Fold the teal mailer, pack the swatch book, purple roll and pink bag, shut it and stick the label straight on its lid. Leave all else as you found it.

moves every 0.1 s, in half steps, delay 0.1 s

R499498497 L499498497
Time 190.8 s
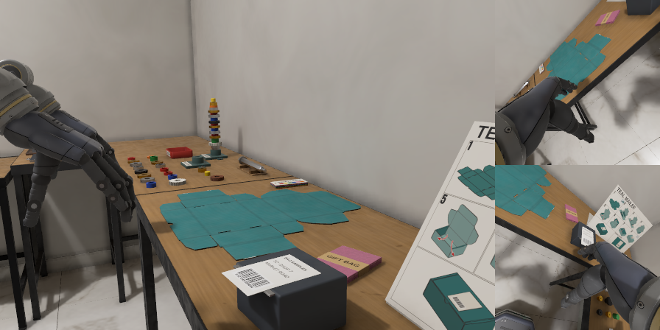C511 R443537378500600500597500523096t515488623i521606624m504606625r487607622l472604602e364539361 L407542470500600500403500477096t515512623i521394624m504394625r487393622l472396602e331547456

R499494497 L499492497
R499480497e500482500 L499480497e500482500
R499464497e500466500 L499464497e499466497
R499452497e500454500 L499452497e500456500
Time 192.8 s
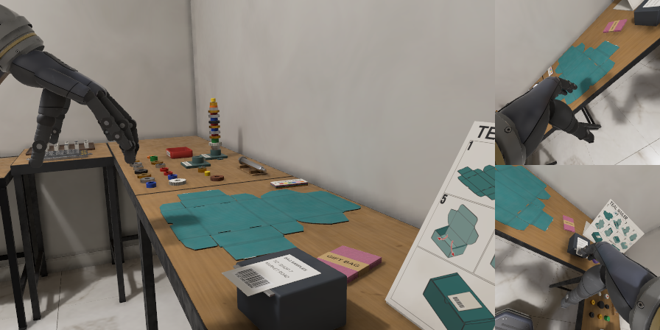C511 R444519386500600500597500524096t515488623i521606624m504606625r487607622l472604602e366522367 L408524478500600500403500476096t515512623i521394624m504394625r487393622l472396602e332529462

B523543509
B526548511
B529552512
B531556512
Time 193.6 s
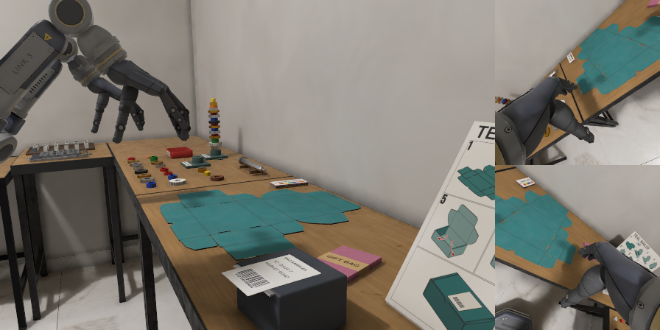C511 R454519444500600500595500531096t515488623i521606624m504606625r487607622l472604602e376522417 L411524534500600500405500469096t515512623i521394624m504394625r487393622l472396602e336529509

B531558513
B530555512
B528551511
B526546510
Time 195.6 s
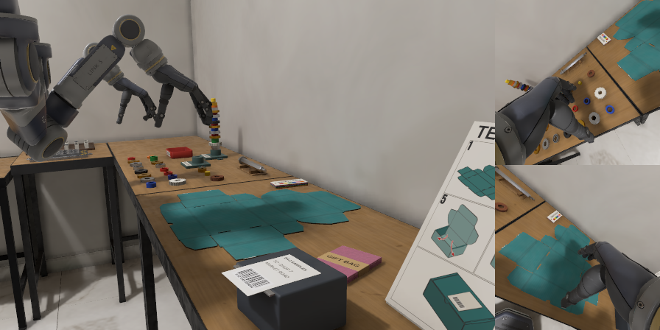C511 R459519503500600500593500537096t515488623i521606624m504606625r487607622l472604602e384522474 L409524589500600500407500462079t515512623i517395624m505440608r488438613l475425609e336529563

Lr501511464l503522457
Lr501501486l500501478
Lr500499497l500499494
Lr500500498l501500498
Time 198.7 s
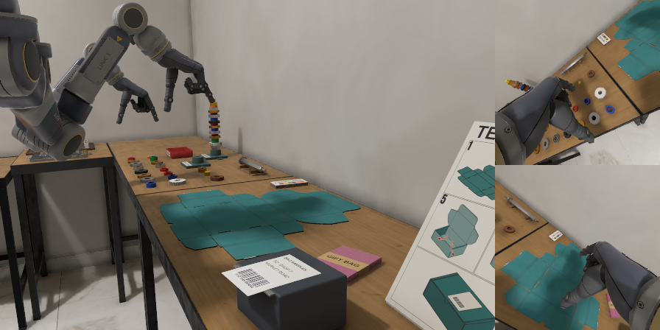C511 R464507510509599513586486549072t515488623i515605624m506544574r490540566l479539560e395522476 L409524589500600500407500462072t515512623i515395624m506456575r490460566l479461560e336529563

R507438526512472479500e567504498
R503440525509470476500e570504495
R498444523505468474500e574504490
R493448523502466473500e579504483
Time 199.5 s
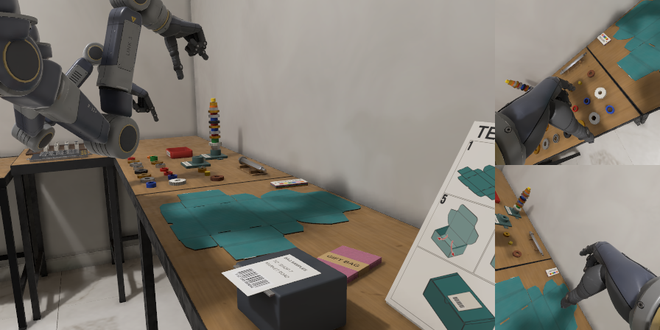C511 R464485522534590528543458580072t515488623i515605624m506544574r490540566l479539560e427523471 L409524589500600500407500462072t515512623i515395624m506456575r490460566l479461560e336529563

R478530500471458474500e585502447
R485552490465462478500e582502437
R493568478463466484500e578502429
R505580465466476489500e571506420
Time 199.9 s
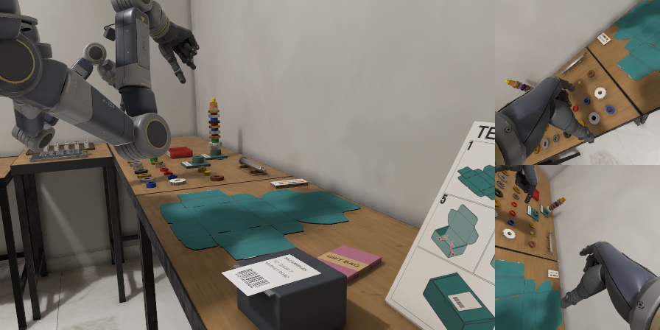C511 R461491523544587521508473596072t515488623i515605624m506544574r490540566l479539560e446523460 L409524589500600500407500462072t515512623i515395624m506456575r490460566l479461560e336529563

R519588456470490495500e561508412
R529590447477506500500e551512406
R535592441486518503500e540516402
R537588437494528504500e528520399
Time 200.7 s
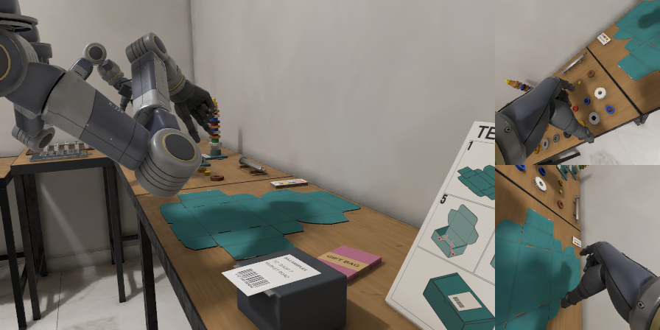C511 R472529500544590492523497597072t515488623i515605624m506544574r490540566l479539560e464530420 L409524589500600500407500462072t515512623i515395624m506456575r490460566l479461560e336529563

R497564445513528511500e483520421
R489558451515526512500e478518428
R482552457516524515500e474516434
R476544463515520516500e473514443
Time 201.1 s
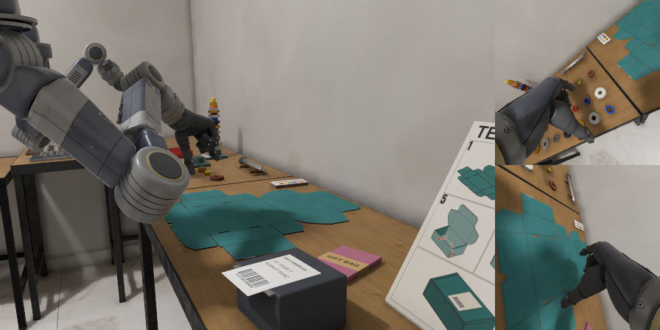C511 R472544488534594493544491589072t515488623i515605624m506544574r490540566l479539560e460535401 L409524589500600500407500462072t515512623i515395624m506456575r490460566l479461560e336529563

R472538468513518516500e472514451
R472532472514516514500e471512457
R472526479514514514500e472510461
R472520483514514514500e475510469
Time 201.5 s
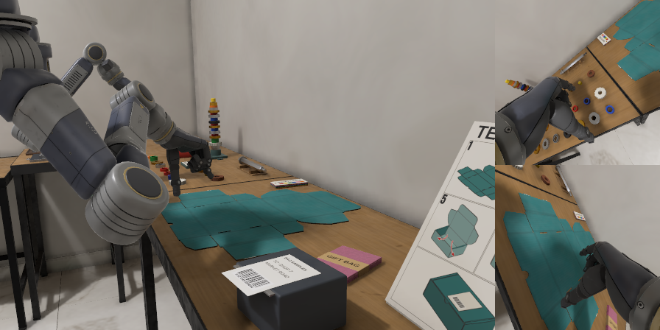C511 R466553481522597500557487581072t515488623i515605624m506544574r490540566l479539560e454538390 L409524589500600500407500462072t515512623i515395624m506456575r490460566l479461560e336529563

R475514486512512513500e478508474
R477510487508508512500e482508480
R480506490507506509500e484506485
R485506494506506507500e489504489
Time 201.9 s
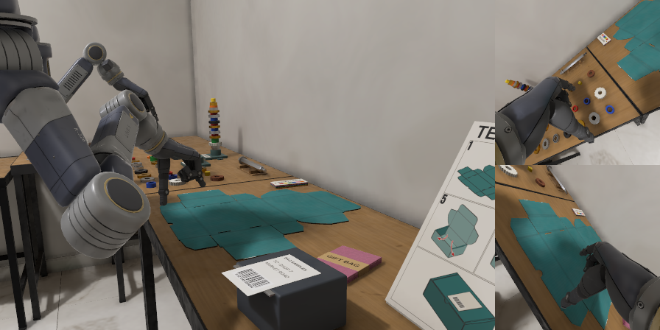C511 R460557479513599507566486574072t515488623i515605624m506544574r490540566l479539560e449540384 L409524589500600500407500462072t515512623i515395624m506456575r490460566l479461560e336529563

R491504496505504504500e492502493
hold
hold
hold
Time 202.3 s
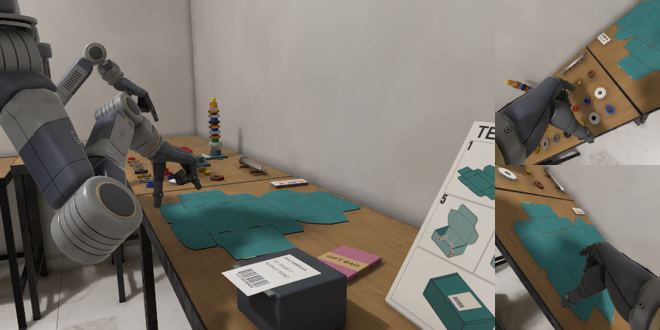C511 R458558478509599510568486572072t515488623i515605624m506544574r490540566l479539560e447541382 L409524589500600500407500462072t515512623i515395624m506456575r490460566l479461560e336529563

hold
hold
R498498495
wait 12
R494500500t500508502i500486502 L519506477500512500500
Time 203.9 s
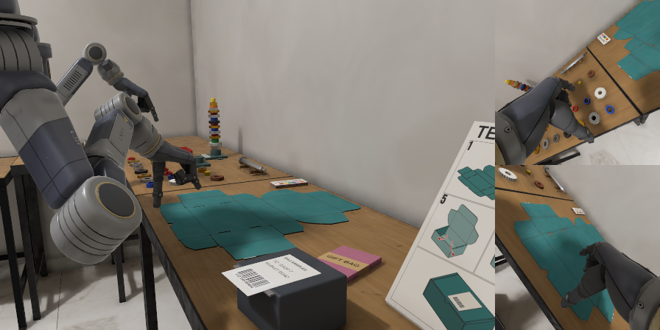C511 R458558478510599510568486572072t515488623i515605624m506544574r490540566l479539560e447541382 L409524589500600500407500462072t515512623i515395624m506456575r490460566l479461560e336529563

R487502499t500512501i500483498 L542516456497524501500
R485504501t500511501i500485496 L561524442495534502500
R487504499t500509498i500488485 L571528433495540502500
R487504501t500509493i501490485 L577528427495542502500e548502514
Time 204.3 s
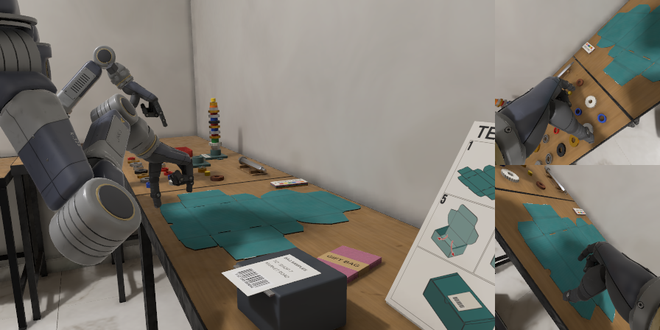C511 R456558478510599510568486572050t515500625i515586621m506544574r490540566l479539560e446541382 L420528580498600497402498482072t515512623i515395624m506456575r490460566l479461560e341531564

R487502501t500512486i500497493 L578528425495542502500e552498515
R487504501t500511486i500500498 L575528426495542502500e559498514
R489508502t500508498i501495497m500500499r500500499l500500499 L575530428495542502500e564500512
R494512504t500498502i501498497m501500500r500501500l501500500 L575530428493542502500e567498508
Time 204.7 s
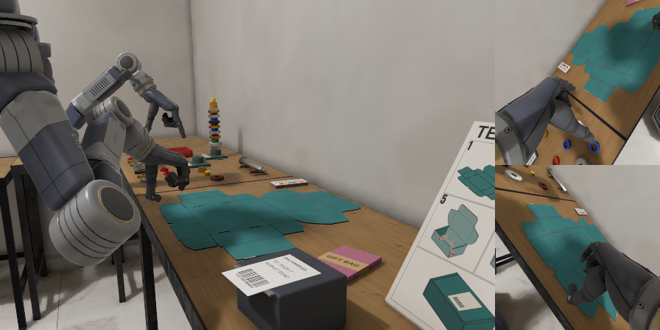C511 R453559479509599510568486572032t516514611i515579610m506544574r490540566l479539560e446542383 L437535564494600494401495514072t515512623i515395624m506456575r490460566l479461560e353530567

R498514506t500500497i500501500m500500501 L575528428493540502500e573494506
R498516506t500505494i500497499m500500499r500500499l500500499 L575528426495540502500e576492503
R498516506t500501495i500501500m499500500r500499500l500501500 L577528427496542500500e582490499
R500516506t499500499i500498499l500501500 L577528427494542500500e586486494
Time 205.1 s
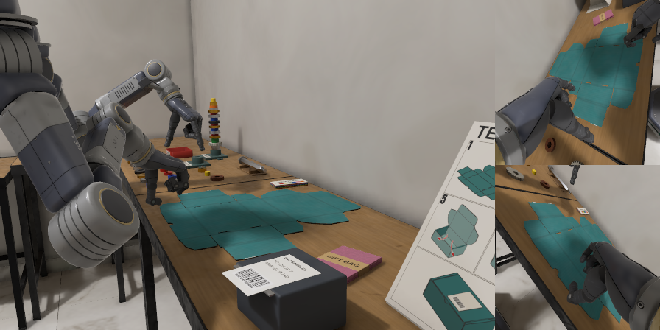C511 R453563481510599510568486572027t516517609i516575607m506544574r490540566l479539559e445543384 L454542548490599492411494545072t515512623i515395624m506456575r490460566l479461560e369529569

R498516506t500498499i500502501m500500501r500500501l500500501 L575530428493542502500
R498514506i500501500 L575528428495542502500
R500512504i500502500 L575528428496542500500
R499510504 L575530428496540500500
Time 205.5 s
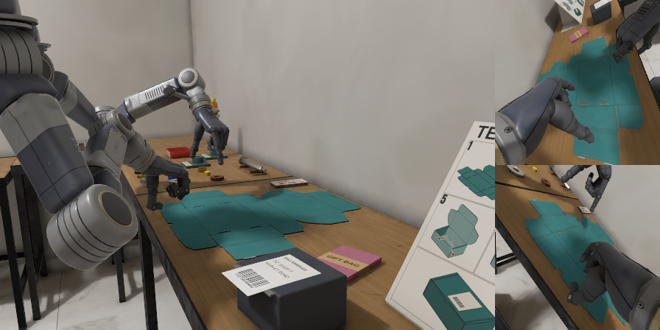C511 R453566482510599510568486572029t516516607i516577608m506544574r490540566l479539560e444544384 L469548535486599492427495568072t515512623i515395624m506456575r490460566l479461560e389525567

R499510502 L571534431496536500500
R499510502 L559546441496528500500
R499508504 L545558455496516499500e550494459
R499508504 L528560472498506499500
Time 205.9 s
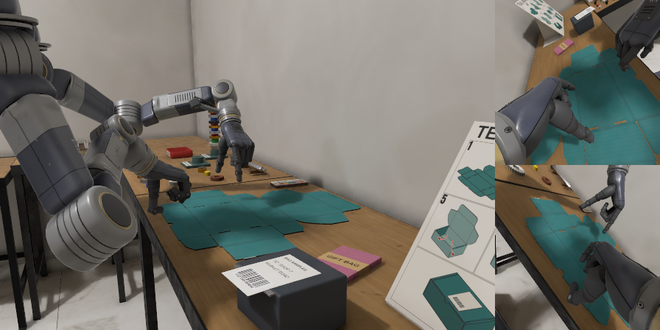C511 R453569483509599510568486572030t516516607i516578607m506544574r490540566l478539560e444544384 L486558519482598492450498586072t515512623i515395624m506456575r490460566l479461560e409521557

R499508504 L516548485
L505528491501500498500
R497502501
L498500499
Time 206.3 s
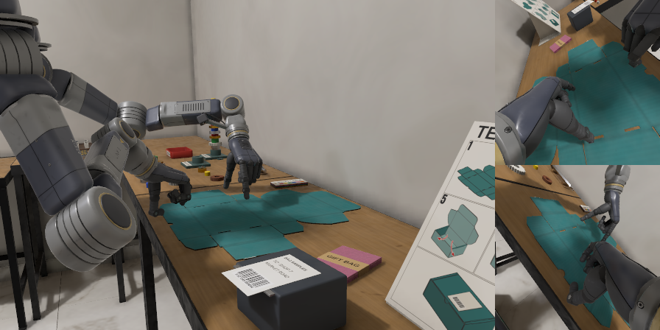C511 R453570484510599510568486572030t516516607i516578607m506544574r490540566l478539560e443545384 L490567516482598492451498587072t515512623i515395624m506456575r490460566l479461560e413522552

hold
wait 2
L496496499
hold
hold
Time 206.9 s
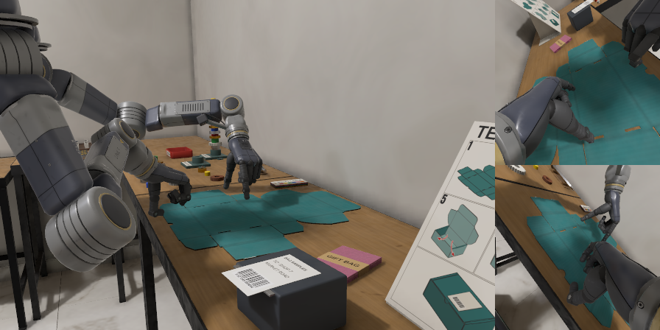C511 R453570484509599510568486572030t516516607i516578607m506544574r490540566l478539560e443545385 L490566516482598492451498587072t515512623i515395624m506456575r490460566l479461560e413522552

hold
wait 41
L498516499
L496534499
L496536499
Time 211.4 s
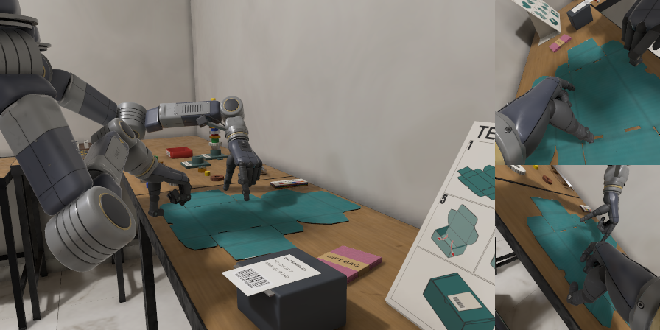C511 R453570484509599510568486572030t516516607i516578607m506544574r490540566l478539560e443545385 L489569516482598492451498587072t515512623i515395624m506456575r490460566l479461560e412523552

L498528499
L498522499
L498520499500498500500
L498518499
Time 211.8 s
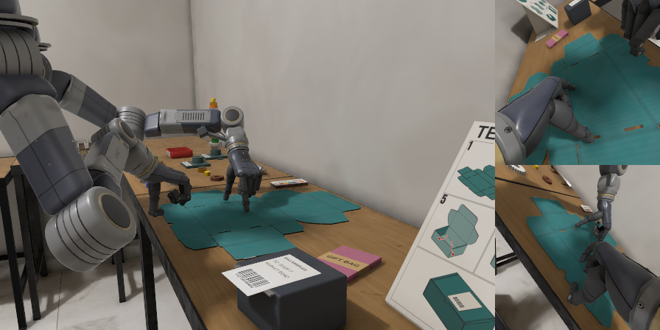C511 R453570484509599510568486572030t516516607i516578607m506544574r490540566l478539560e443545385 L489575516482598492451498587072t515512623i515395624m506456575r490460566l479461560e412525550

L498514499
L498512499
hold
hold
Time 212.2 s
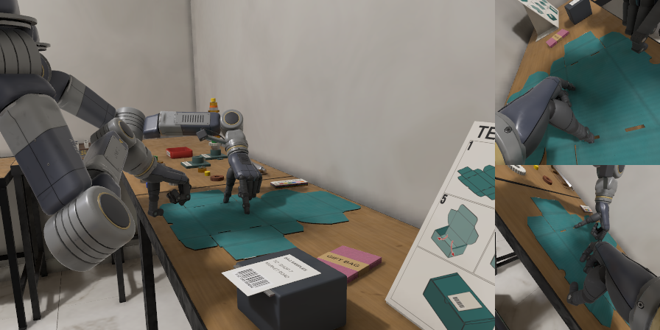C511 R453570484510599510568486572030t516516607i516578607m506544574r490540566l478539560e443545385 L489577516483598491450499587072t515513623i515394624m506456575r490460566l479461560e412526550

hold
hold
hold
Lt499499500
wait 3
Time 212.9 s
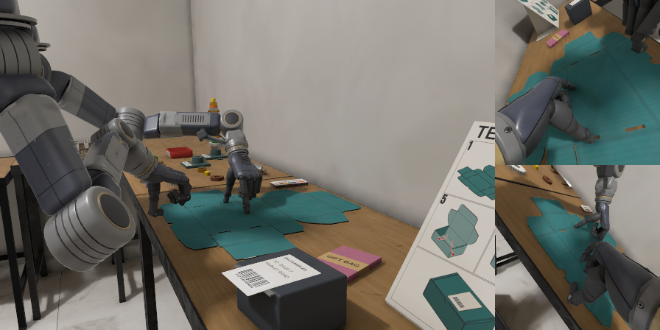C511 R453570484510599510568486572030t516516607i516578607m506544574r490540566l478539560e443545385 L489577516483598491450500587072t516513623i516394624m506456575r490460566l479461560e412526550

Lt498498501
hold
Lt498497501i499501500
Li499502500
Li499503500
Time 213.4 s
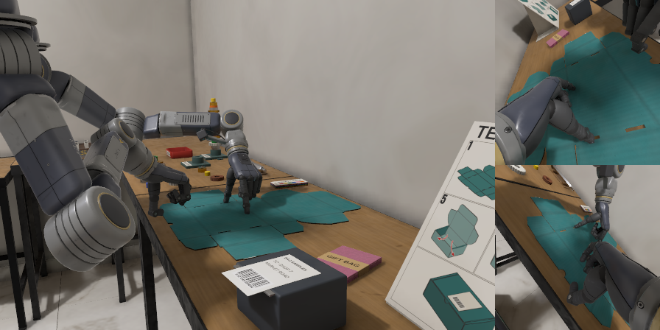C511 R453570484510599510568486572030t516516607i516578607m506544574r490540566l478539560e443545385 L489577516483598491450500587072t515513623i516394623m506456575r490460566l479461560e412526550

Li499504501
Li499506502
Li499507503
Lt498497501i499509503
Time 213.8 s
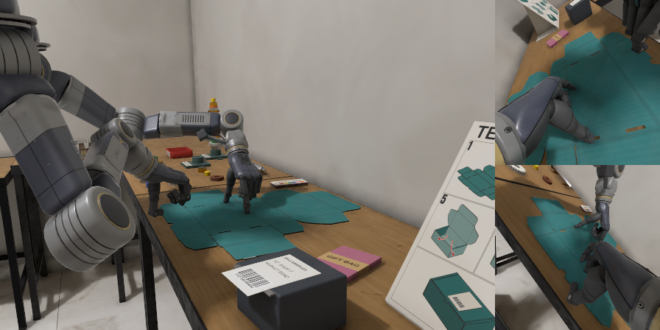C511 R453570484510599510568486572030t516516607i516578607m506544574r490540566l478539560e443545385 L489577516483598491450500587072t515513623i515395624m506456575r490460566l479461560e412526550

Li499510502
R500508500 Lt498496501
R500528500 L496514500
R502542501 L495516502t499496501
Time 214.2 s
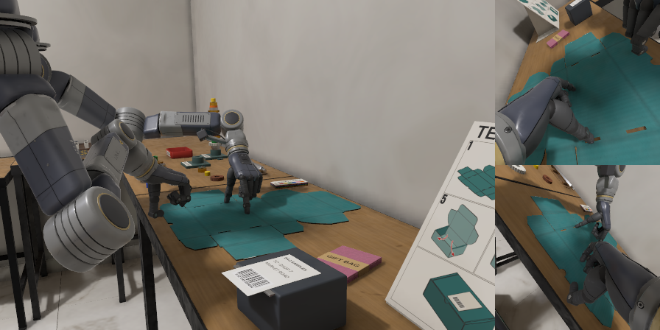C511 R453571484510599510568486572030t516516607i516578607m506544574r490540566l478539560e443545384 L490576515484598491450500587071t515513623i515397624m506456575r490460566l479461560e412526550

R504540500 Li499510502
R508530501 Li500511503
R513518505 Lt500496501i500512503
R519508507
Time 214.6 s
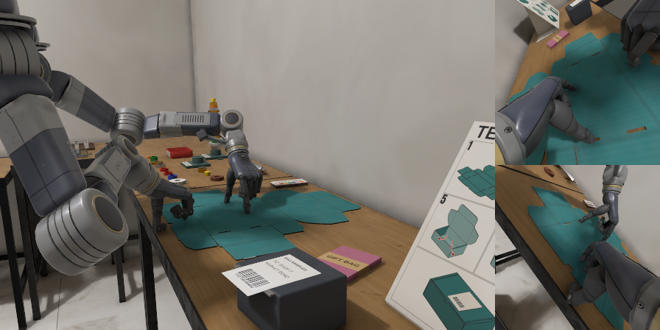C511 R454579484510599510568486572030t516516607i516578607m506544574r490540566l478539560e442545382 L490576515484598491450500587071t514513623i515397624m506456575r490460566l479461560e412526550

R522504509
R521500508 Lt500495501
R513490505t500501499
R504482501t499503499
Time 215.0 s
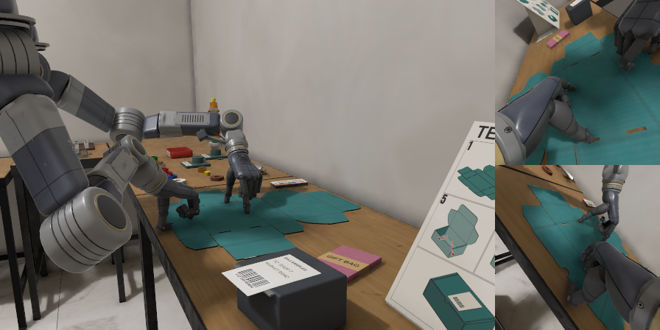C511 R457579485509599510568487572032t517513608i516578607m506544574r490540566l478539560e443545384 L490576515484598491450500587070t514512623i515397624m506456575r490460566l479461560e412526550

R489486496t498504498 L495516502
R481500493 Lt501497500
R485514494t499501500
R496518499t500499500
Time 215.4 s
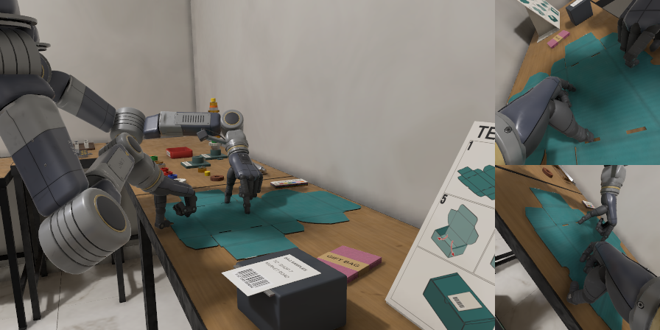C511 R455578485509599510568486572029t516517606i516578607m506544574r490540566l478539560e442545383 L490576515484598490450501587068t515511623i515398624m506456575r490460566l479461560e412526550

R509512504e508494501 Lt500497501
R515504506e511494504
R521504508
R517500506t500499500
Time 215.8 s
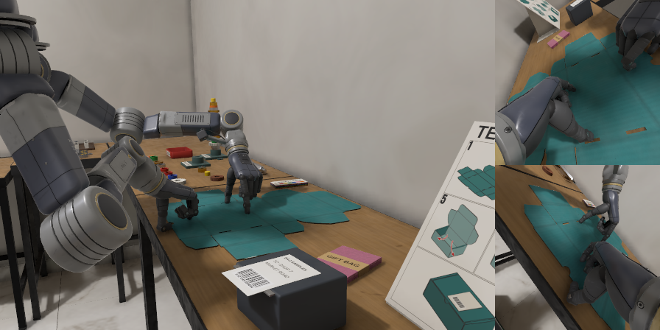C511 R457580485509599510568486572029t516517607i516578607m506544574r490540566l478539560e443544383 L490576515484598490450501587067t515510623i515398625m506456575r490460566l479461560e412526550

R512488502
R512472502 Li501511503
R517458506t498503499
R524452509 Lt501498500
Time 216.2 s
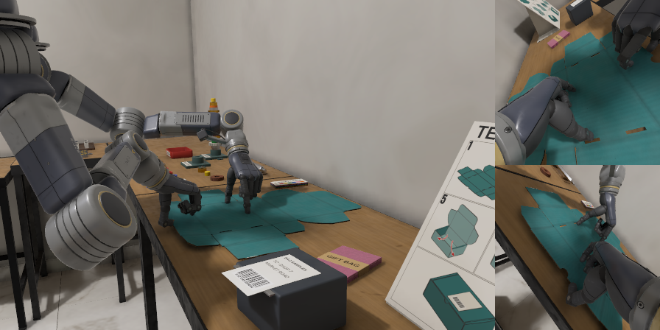C511 R458576486509599510568487572033t518513608i516578607m506544574r490540566l478539560e444544384 L490576515484598490450501587067t515509623i514398625m506456575r490460566l479461560e412526549

R532452512t497504498 Li502510502
R541460516t497505497
R552472520t497507497 Li504509502
R559484520t496507496e531480514 Lt503498501i505510503
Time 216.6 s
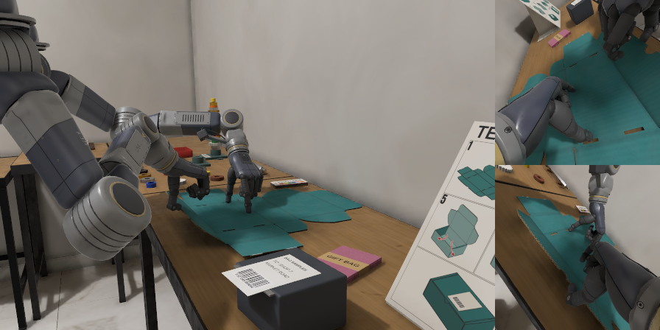C511 R465567488509599510568487572032t517513608i516578607m506544574r490540566l478539560e449542388 L490576516485598491449500586067t514509623i513398624m506456575r490460566l479461560e412526550

R565500514504504495500e520484503
R571514505505508491500t496505498 Lt504497501i505510503
R563522496509510488500 Lt503497501
R548514486511512487500
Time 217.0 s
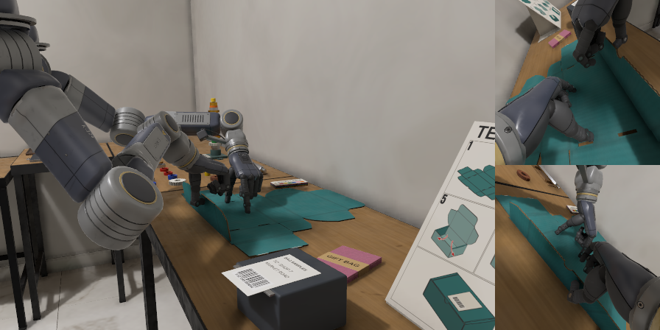C511 R477567491513598512570483569027t516519606i516578607m506544574r490540566l478539560e453539390 L490576516485598490449501586067t516510623i516400625m506456575r490460566l479461560e412526550

R534512483511512489500t498500499 Lt501498500i503509502
R527510487508510490500t498499500
R516508491505506493500 Li502509502
Rt498498500 Lt499498501i502509502
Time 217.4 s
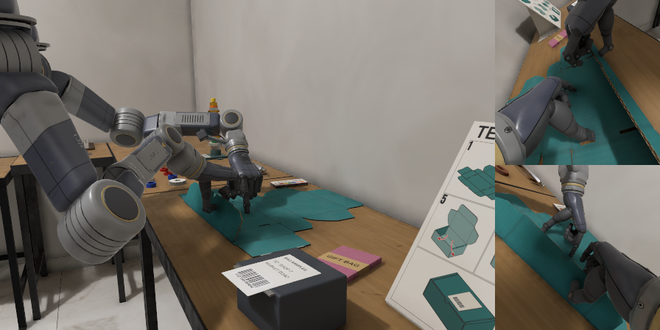C511 R484569489521596518574473562028t516518606i516578607m506544575r490540566l478539560e447543386 L490576516485598490449501586067t519510623i516399625m506456575r490460566l479461560e412527550

R505504498 Lt498497501
Rm500499499 Lt497497501
Rt498499500
Lt496498500
Rt499499500 Lt495498500
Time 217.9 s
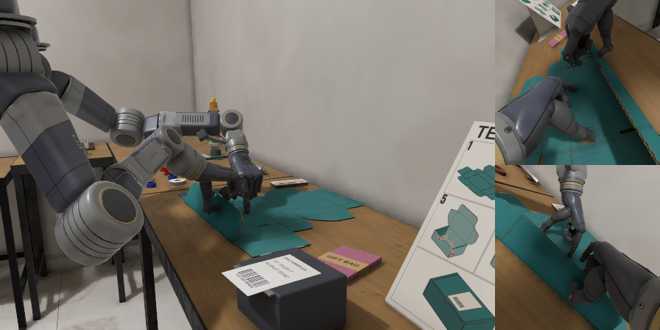C511 R484569489521596518574472562029t515517606i516578607m506544574r490540566l478539560e446543386 L490576516485598490449501586066t518509623i516399625m506456575r490460566l479461560e412527550

Rt499499500 Li501509502
Rm501499500 Lt495498500
hold
hold
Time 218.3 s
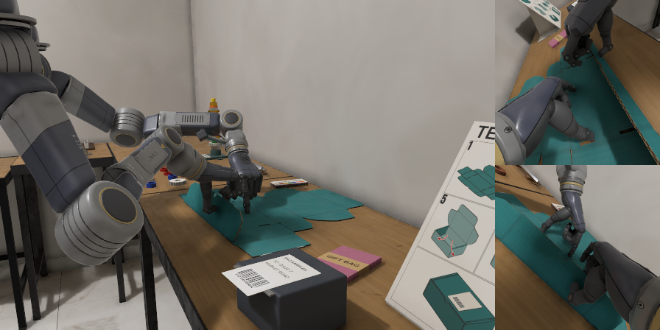C511 R484569489521596518574472562030t515516607i516578607m506543574r490540566l478539560e446543386 L490576516485598490449501586066t516509623i516399625m506456575r490460566l479461560e412527550

Rt500500499
Lt496498500
hold
Rm499500500
Lt496498500
Lt495498500
hold
hold
Rt500500499
Lt496497500
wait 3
Lt497497500
Rt501500500
hold
Rm500500501 Lt497497501
hold
Rt500501500 Lt498497501
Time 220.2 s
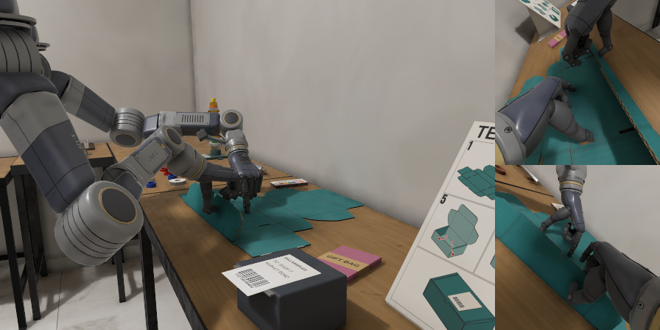C511 R484569489521596518574472562030t516516607i516578607m506543574r490540566l478539560e446543386 L490576516484598490449501586066t515509623i515399625m506456575r490460566l479461560e412527550

Rm501500500
Rt499501500 Lt498498500
hold
hold
Rm500500499
hold
hold
Rm499499499 Lt499498500
Rt498501499
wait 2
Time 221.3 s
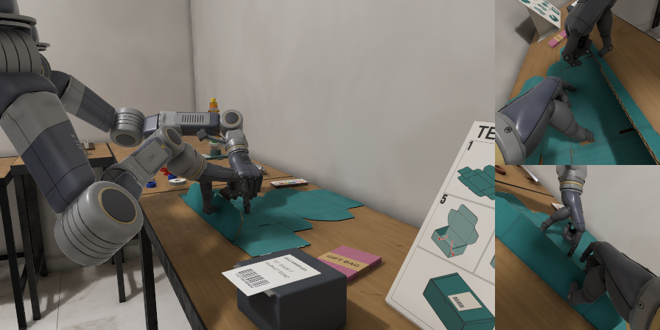C511 R484569488521596518574472562030t516516607i516578607m506544574r490540566l478539560e446543386 L490576516484598490449501586066t515509623i515399625m506456575r490460566l479461560e412527550

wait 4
Lt499498500
Rm501499500
hold
hold
hold
Li501510502
Rm500499499 Lt500498500
Rt498500500
hold
Lt500498501
hold
Rm499500500
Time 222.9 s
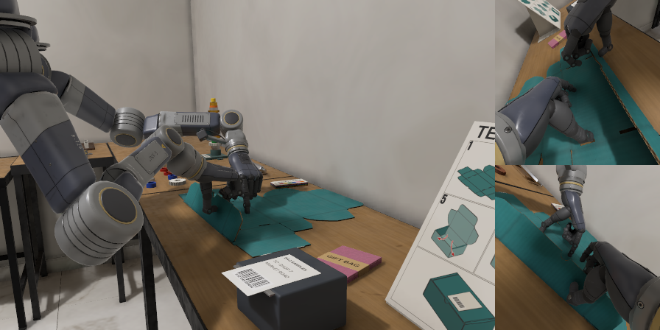C511 R484569489521596518574472561030t516515607i516578607m507543574r490540566l478539560e446543386 L490576516485598490450501586067t515510622i515399625m506456575r490460566l479461560e412527550

Rt499501499 L494520500i501509502
R504502501500498500500 L493524502
R507498509496490505500
R511492517493482506500
R516492515
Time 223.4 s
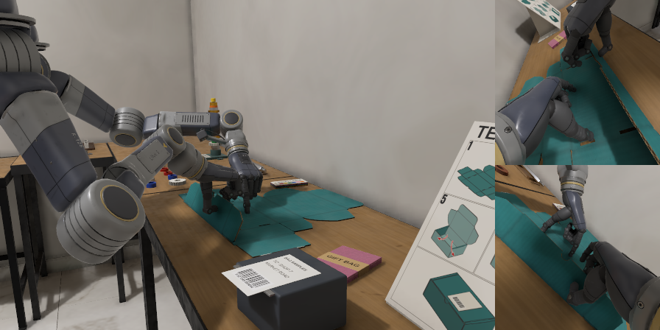C511 R484569489520596517573474563030t516516607i516578607m506543574r490540566l478539560e448542386 L490576516485598490450501586066t516509623i516399625m506456575r490460566l479461560e412527550

R519498505501496498500t499501499m501500500
R522506498504504495500
R522508493507508494500 Lt499498500
R513508494t499501500
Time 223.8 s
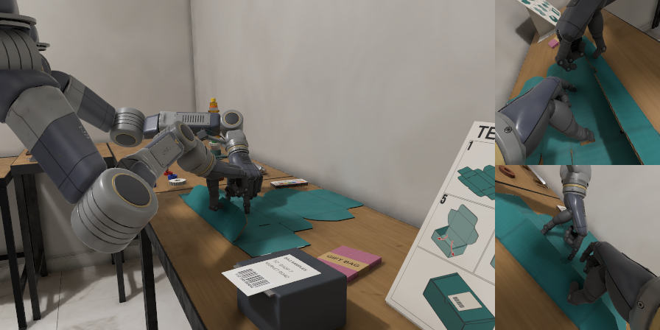C511 R487569491518597517570475567029t516516607i516578607m506543574r490540566l478539560e451539387 L490576516485598490450501586066t516509623i516399625m506456575r490460566l479461560e412526549

Li500510502
Li500510502
Rt498500500
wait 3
Rt497499500
hold
Lt499497501
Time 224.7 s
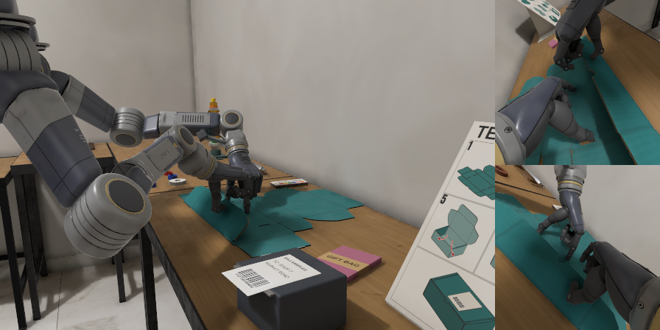C511 R489569491520596519571473565029t516516607i516578607m507543574r490540566l478539560e449541386 L490576516485598490450501587066t516509623i515399625m506456575r490460566l479461560e412526549

R505504498
hold
hold
Lt499498500
hold
hold
hold
Li500510502
hold
Rt498500500
Lt498497500
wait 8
R497482492
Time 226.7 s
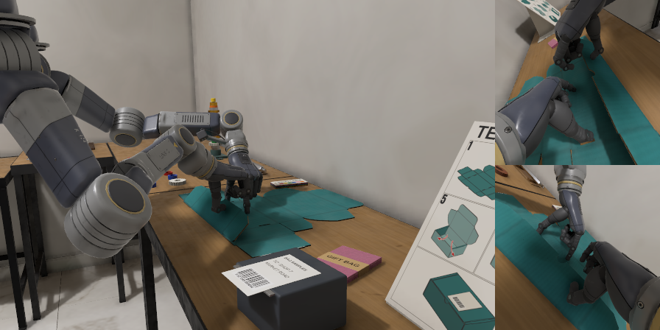C511 R489569491520596519571473565030t516516607i516578607m507543574r490540566l478539560e449541387 L490576516485598490450501587067t515509623i515399625m506456575r490460566l479461560e412526549

R484460485e507488488
R474446477e505486481
R470442465e500486472
R479442443500498500500t501500500e493478450
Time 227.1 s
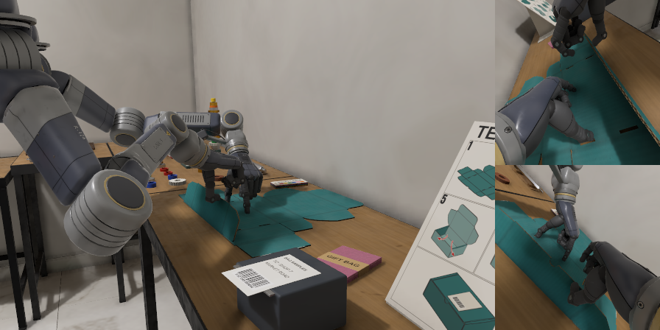C511 R485561487520596519571473565030t514516607i516578607m507543574r490540566l478539560e450539384 L490576516485598490450501587067t516509623i515399625m506456575r490460566l479461560e412526550

R491450422497492501500
R510474407492476505500
R525498400488462508500t501500500
R529524406488458510500
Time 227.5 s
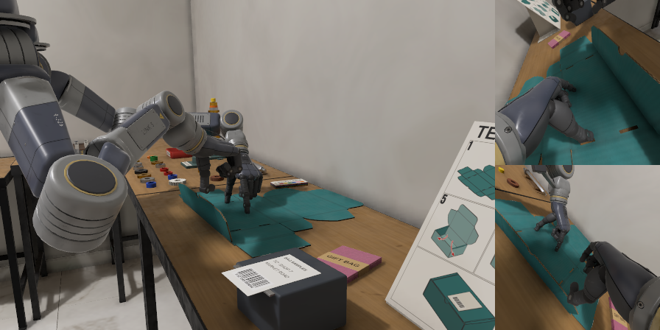C511 R485553469516597517563477574030t515516607i516578607m507543574r490540566l478539560e447531369 L490576516485598490450501587067t516509623i515399625m506456575r490460566l479461560e412527550

R528542421489462511500
R522550446493472506500
R513550471497484503500
R502536488497492503500
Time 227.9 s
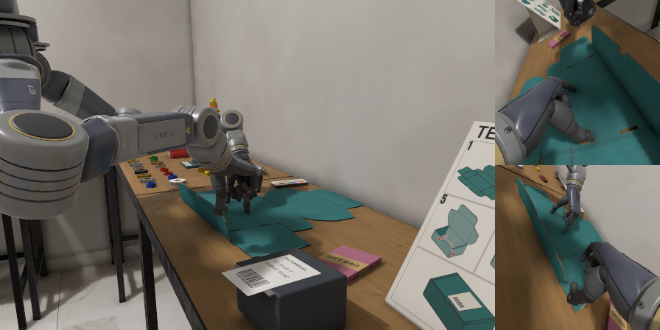C511 R490562454507599513544485589030t516516607i516578607m507543574r490540566l478539560e443515354 L490576516485598490450501587067t516509623i515399625m506456575r490460566l479461560e412527550

hold
hold
R500500500
hold
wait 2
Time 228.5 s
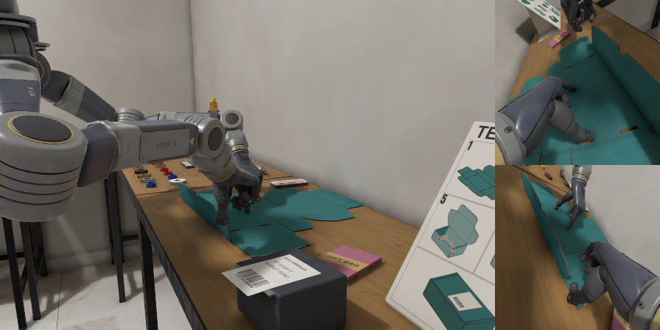C511 R490565453506599512542486590030t516516607i516578607m507543574r490540566l478539560e443516354 L490576516485598490450501587067t516509623i515399625m506456575r490460566l479461560e412527550

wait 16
R501524503
R502548507e500520511
R499550519e504524517
R495540530e509526523
